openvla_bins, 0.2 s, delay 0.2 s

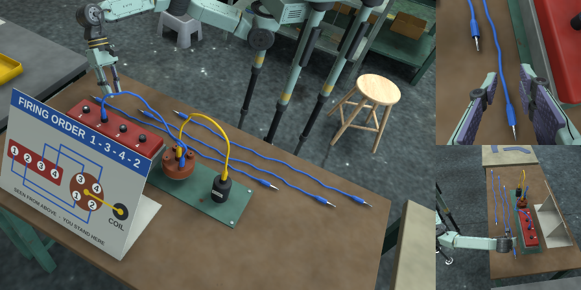R -363 -187 1157, 19 92 34, -59 39 -71, 32. Base. Camera 1742, 13 -64 -76

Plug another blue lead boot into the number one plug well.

118 125 131 158 109 141 68 128 128 128
